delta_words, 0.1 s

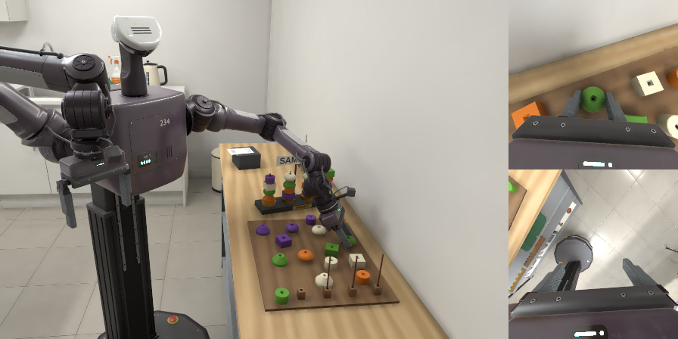R -301 384 684, 0 100 0, -62 0 -78, 110. L 329 676 1055, 54 82 -18, -32 1 -95, 45. Base. Camera 702, 1 38 92, 100 -3 0

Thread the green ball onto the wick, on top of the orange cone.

R right 0 L up 15 away 1 tipaway 0 close 10 B500500500
